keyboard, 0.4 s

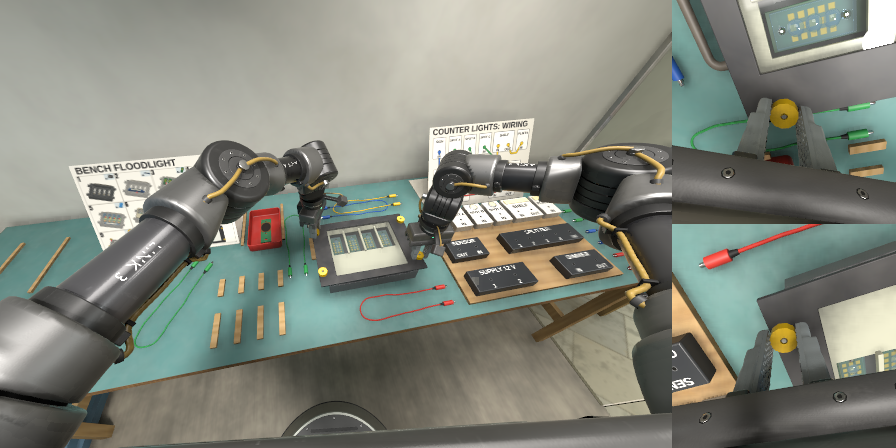R 248 592 421, 0 100 0, -99 0 -10, 23. L -66 592 512, 0 100 0, -26 0 -97, 25. Base. Camera 1532, 0 74 67, 100 0 0

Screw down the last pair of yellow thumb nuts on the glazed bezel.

R> r1 z17 L> r1 z15
